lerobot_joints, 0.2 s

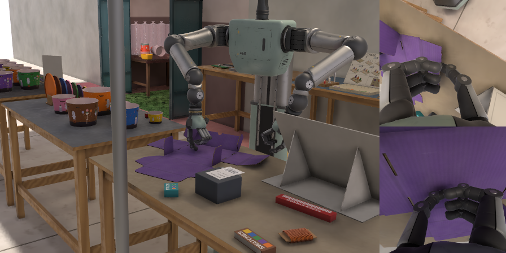R joints 87 12 -115 78 -55 -3 64, 581 -17 18, 13 12 -98, -7 99 11, 0, tips 0 1 143, 23 11 108, 0 12 108, -23 11 108. L joints 93 64 -119 97 -49 17 39, 499 319 56, 3 -40 -92, -7 91 -40, 0, tips 0 -1 144, 23 -11 108, 0 -11 108, -23 -11 108. Torso joints 785. Base. Camera 2152 1115 625, -78 -58 -25, -60 80 1
{"right_j1.pos": 86.6, "right_j2.pos": 11.6, "right_j3.pos": -115.0, "right_j4.pos": 78.2, "right_j5.pos": -55.0, "right_j6.pos": -2.8, "right_j7.pos": 64.0, "right_grip.pos": 0, "right_thumb_x.pos": 0.0, "right_thumb_y.pos": 1.2, "right_thumb_z.pos": 143.1, "right_index_x.pos": 23.0, "right_index_y.pos": 10.9, "right_index_z.pos": 108.4, "right_middle_x.pos": 0.0, "right_middle_y.pos": 11.5, "right_middle_z.pos": 108.1, "right_ring_x.pos": -23.0, "right_ring_y.pos": 10.9, "right_ring_z.pos": 108.4, "left_j1.pos": 92.5, "left_j2.pos": 63.5, "left_j3.pos": -119.0, "left_j4.pos": 96.7, "left_j5.pos": -48.8, "left_j6.pos": 16.8, "left_j7.pos": 38.6, "left_grip.pos": 0, "left_thumb_x.pos": 0.0, "left_thumb_y.pos": -1.4, "left_thumb_z.pos": 144.5, "left_index_x.pos": 23.0, "left_index_y.pos": -11.4, "left_index_z.pos": 108.1, "left_middle_x.pos": 0.0, "left_middle_y.pos": -11.2, "left_middle_z.pos": 108.4, "left_ring_x.pos": -23.0, "left_ring_y.pos": -11.4, "left_ring_z.pos": 108.1, "t1.pos": 784.9, "forward.pos": 0.0, "left.pos": 0.0, "turn_left.pos": 0.0}

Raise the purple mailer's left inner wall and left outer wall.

{"right_j1.pos": 85.5, "right_j2.pos": 11.0, "right_j3.pos": -115.8, "right_j4.pos": 76.9, "right_j5.pos": -54.5, "right_j6.pos": -3.0, "right_j7.pos": 63.5, "right_grip.pos": 11, "right_thumb_x.pos": 0.0, "right_thumb_y.pos": -20.7, "right_thumb_z.pos": 151.9, "right_index_x.pos": 23.0, "right_index_y.pos": 11.0, "right_index_z.pos": 108.4, "right_middle_x.pos": 0.0, "right_middle_y.pos": 11.7, "right_middle_z.pos": 108.4, "right_ring_x.pos": -23.0, "right_ring_y.pos": 11.0, "right_ring_z.pos": 108.4, "left_j1.pos": 92.2, "left_j2.pos": 63.2, "left_j3.pos": -119.0, "left_j4.pos": 95.9, "left_j5.pos": -48.7, "left_j6.pos": 17.6, "left_j7.pos": 38.3, "left_grip.pos": 0, "left_thumb_x.pos": 0.0, "left_thumb_y.pos": -0.9, "left_thumb_z.pos": 144.6, "left_index_x.pos": 23.0, "left_index_y.pos": -11.5, "left_index_z.pos": 108.0, "left_middle_x.pos": 0.0, "left_middle_y.pos": -11.9, "left_middle_z.pos": 108.3, "left_ring_x.pos": -23.0, "left_ring_y.pos": -11.5, "left_ring_z.pos": 108.0, "t1.pos": 784.1, "forward.pos": 0.0, "left.pos": 0.0, "turn_left.pos": 0.0}
